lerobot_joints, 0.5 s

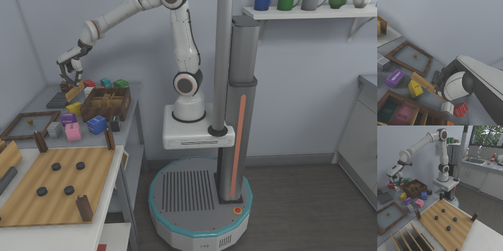R joints 17 1 115 12 28 -35, 625 -123 934, 7 -3 -100, 99 -7 7, 0, tips 22 56 176, 34 76 178, 9 75 178, -14 62 79, -31 60 72. Torso joints 394. Base. Camera 106 1062 1441, -3 -83 -55, -100 5 -1
{"j1.pos": 17.1, "j2.pos": 1.5, "j3.pos": 115.4, "j4.pos": 11.6, "j5.pos": 27.7, "j6.pos": -34.7, "grip.pos": 0, "thumb_x.pos": 21.8, "thumb_y.pos": 56.5, "thumb_z.pos": 176.2, "index_x.pos": 33.8, "index_y.pos": 76.4, "index_z.pos": 177.6, "middle_x.pos": 9.4, "middle_y.pos": 75.5, "middle_z.pos": 177.9, "ring_x.pos": -14.1, "ring_y.pos": 61.5, "ring_z.pos": 79.4, "little_x.pos": -31.2, "little_y.pos": 59.7, "little_z.pos": 72.1, "t1.pos": 393.6, "forward.pos": 0.0, "left.pos": 0.0, "turn_left.pos": 0.0}

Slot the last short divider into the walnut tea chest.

{"j1.pos": 24.0, "j2.pos": 1.4, "j3.pos": 115.4, "j4.pos": 32.4, "j5.pos": 47.6, "j6.pos": -86.8, "grip.pos": 0, "thumb_x.pos": 24.1, "thumb_y.pos": 80.2, "thumb_z.pos": 166.8, "index_x.pos": 31.4, "index_y.pos": 66.1, "index_z.pos": 173.1, "middle_x.pos": 8.0, "middle_y.pos": 63.5, "middle_z.pos": 171.9, "ring_x.pos": -14.3, "ring_y.pos": 61.9, "ring_z.pos": 79.0, "little_x.pos": -30.2, "little_y.pos": 58.7, "little_z.pos": 72.7, "t1.pos": 393.6, "forward.pos": -0.1, "left.pos": 0.0, "turn_left.pos": 0.0}
